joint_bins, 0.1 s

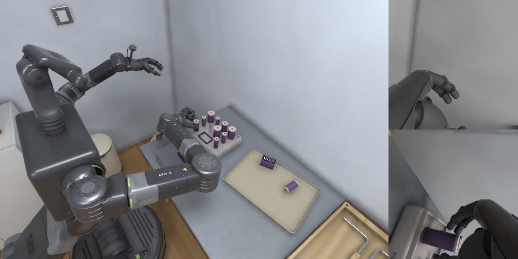R joints 90 19 -96 106 17 -67 20, 579 28 88, 74 -31 -59, 40 92 2, 38, tips 15 21 124, 24 73 126, 6 73 125, -10 41 61, -21 39 57. L joints 40 64 -12 115 44 -64 100, 583 363 221, 62 -53 -57, -65 -76 0, 45, tips 15 -17 124, 24 -77 125, 6 -77 125, -10 -40 66, -21 -39 59. Torso joints 189. Base. Camera 118 -588 823, 42 56 -71, 80 -59 0

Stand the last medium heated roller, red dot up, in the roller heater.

128 128 128 128 128 128 128 101 128 128 128 128 128 128 128 128 128 128 128 129 128 128 128 128 128 128 128 128 128 128 119 128 128 128 128 128 128 128 128 128 128 128 128 128 128 128 128 128 128 128
